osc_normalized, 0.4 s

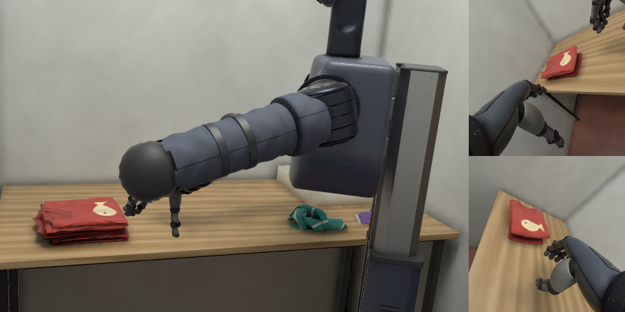R 448 -234 138, 15 0 -99, 99 0 15, 50, tips 15 14 124, 21 80 126, 4 80 126, -13 80 122, -27 82 109. L 422 55 139, 20 -7 -98, -92 34 -21, 96, tips 15 12 123, 21 -105 125, 4 -106 125, -13 -107 122, -28 -103 103. Base. Camera 56 1220 610, 16 -96 -24, -98 -18 7

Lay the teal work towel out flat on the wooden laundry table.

[0.000, 0.000, 0.000, 0.000, 0.000, 0.000, -0.05, 0.000, 0.000, 0.000, 0.000, 0.000, 0.000, 0.000, 0.000, 0.000, 0.000, 0.000, 0.000, 0.000, 0.000, 0.000, -0.002, 0.000, 0.001, 0.000, 0.000, 0.000, -1.00, 0.000, 0.000, 0.000, 0.000, 0.000, 0.000, 0.000, 0.000, 0.000, 0.000, 0.000, 0.000, 0.000, 0.000, 0.000, -0.130, 0.000, -0.010]
